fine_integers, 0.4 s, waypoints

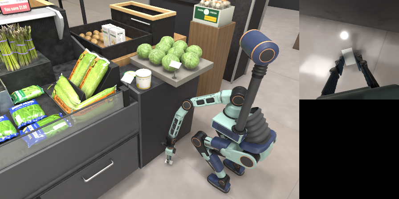R 367 261 24, 0 0 -100, 42 -91 0, 39. Camera -410 1216 1584, 60 -55 -58, -67 -74 0
36700,26062,2355,-30659,-6824,-78,3935

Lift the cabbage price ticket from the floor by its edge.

36285,26219,2802,-30464,-6929,-1109,4354
